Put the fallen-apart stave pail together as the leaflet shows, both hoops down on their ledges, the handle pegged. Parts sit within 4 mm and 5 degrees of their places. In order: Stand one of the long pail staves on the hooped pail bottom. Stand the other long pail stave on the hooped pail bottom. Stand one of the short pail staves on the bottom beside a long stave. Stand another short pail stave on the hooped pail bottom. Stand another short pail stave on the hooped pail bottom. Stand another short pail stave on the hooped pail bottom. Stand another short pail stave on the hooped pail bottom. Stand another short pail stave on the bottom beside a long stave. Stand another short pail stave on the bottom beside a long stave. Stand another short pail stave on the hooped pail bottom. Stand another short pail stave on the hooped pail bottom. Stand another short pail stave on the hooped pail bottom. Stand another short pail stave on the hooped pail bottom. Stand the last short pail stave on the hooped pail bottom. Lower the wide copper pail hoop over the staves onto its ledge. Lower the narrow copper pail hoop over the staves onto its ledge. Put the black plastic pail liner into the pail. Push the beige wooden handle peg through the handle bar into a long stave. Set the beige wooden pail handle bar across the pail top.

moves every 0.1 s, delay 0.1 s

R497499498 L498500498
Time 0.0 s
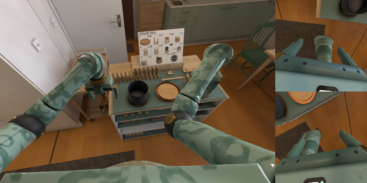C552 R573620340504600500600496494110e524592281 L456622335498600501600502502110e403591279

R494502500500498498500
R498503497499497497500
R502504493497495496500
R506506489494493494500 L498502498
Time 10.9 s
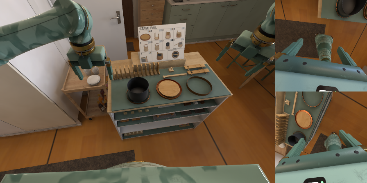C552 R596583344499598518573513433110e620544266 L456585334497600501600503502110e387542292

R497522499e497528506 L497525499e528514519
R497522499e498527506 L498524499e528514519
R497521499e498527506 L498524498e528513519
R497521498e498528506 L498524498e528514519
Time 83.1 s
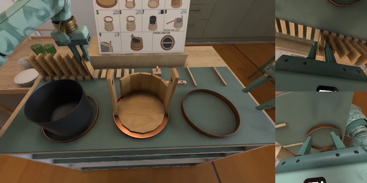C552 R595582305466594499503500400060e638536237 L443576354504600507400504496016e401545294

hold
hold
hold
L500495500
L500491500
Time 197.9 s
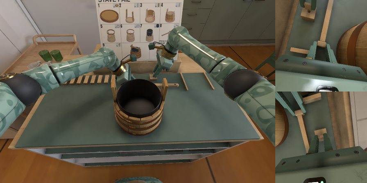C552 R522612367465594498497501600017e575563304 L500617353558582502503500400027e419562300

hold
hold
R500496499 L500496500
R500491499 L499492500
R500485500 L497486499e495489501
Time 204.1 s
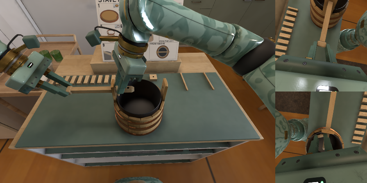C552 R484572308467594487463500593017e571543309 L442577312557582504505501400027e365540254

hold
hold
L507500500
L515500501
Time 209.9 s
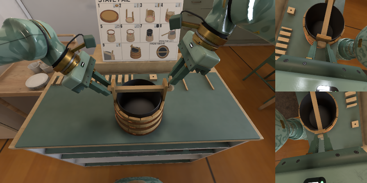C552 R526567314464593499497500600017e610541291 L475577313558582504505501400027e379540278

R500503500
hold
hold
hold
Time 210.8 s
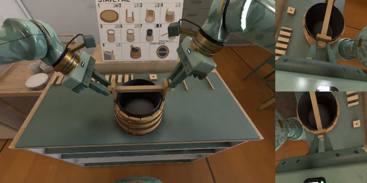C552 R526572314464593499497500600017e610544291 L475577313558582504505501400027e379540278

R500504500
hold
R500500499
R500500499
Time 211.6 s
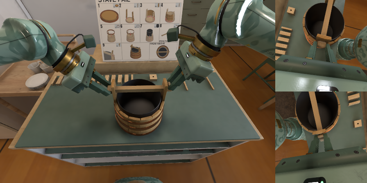C552 R526574314464593499497500600019e611546290 L475577313558582503505501400035e379540278

hold
R501498499 L499499500
R503494499 L495497500
R506490499 L489495499
R510483500 L481493498
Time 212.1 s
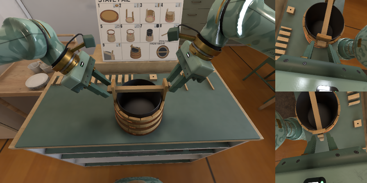C552 R527573314464593499497500600034e611545290 L475577313558582503505500400042e379540278

R515480500 L474493498
R524486500 L467495499
R535494500 L462498499
R543499501 L457500498
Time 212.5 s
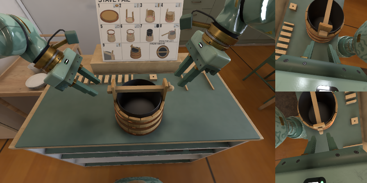C552 R533567314464593499497500600034e615541287 L464574312558582503505500400042e373539270

R545500501 L456500497
R536500500 L465500498
R523500500 L477500499
R511501501 L489500500
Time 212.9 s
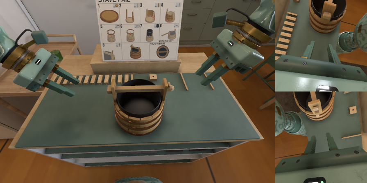C552 R549566314463593499497500600034e625541275 L449574312558581503505501400042e367540257

R504500500 L496500500
hold
hold
hold
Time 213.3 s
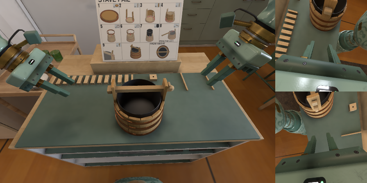C552 R553566314464593499497500600034e626541273 L444574312558582503505500400042e366540255

hold
hold
hold
hold
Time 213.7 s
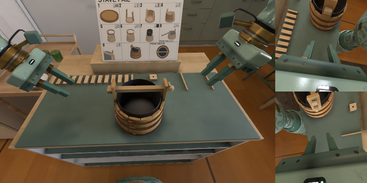C552 R553566314464593499497500600034e626541273 L444574312558582503505500400042e366540256

hold
hold
hold
hold
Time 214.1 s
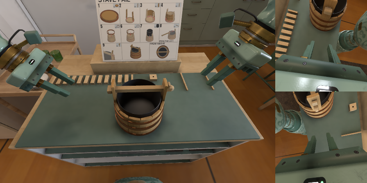C552 R553566314464593499497500600034e626541273 L444574312558582503505500400042e366540256

done
